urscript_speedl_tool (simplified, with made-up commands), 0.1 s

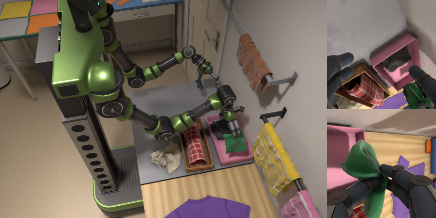R 324 1205 755, 33 72 -61, 14 -68 -72, 0, tips 0 -7 145, 12 5 147, -12 6 147. L 227 1219 1099, 25 88 -40, 86 -39 -33, 80, tips 0 49 145, 12 -48 147, -12 -49 147. Base. Camera 1397, -3 79 61, 100 3 0

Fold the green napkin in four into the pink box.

right: speedl(in_tool([-0.004, 0.049, 0.059, -0.12, -0.02, 0.00]), a=5)
right: rq_move(255)
right: set_thumb([0.000, 0.000, 0.000])
right: set_index([0.000, 0.000, 0.000])
right: set_middle([0.000, 0.000, 0.000])
left: speedl(in_tool([-0.022, 0.026, 0.030, -0.04, -0.10, -0.03]), a=5)
left: rq_move(93)
left: set_thumb([0.000, 0.000, 0.000])
left: set_index([0.000, 0.000, 0.000])
left: set_middle([0.000, 0.000, 0.000])
set_base([0.000, 0.000, 0.00])
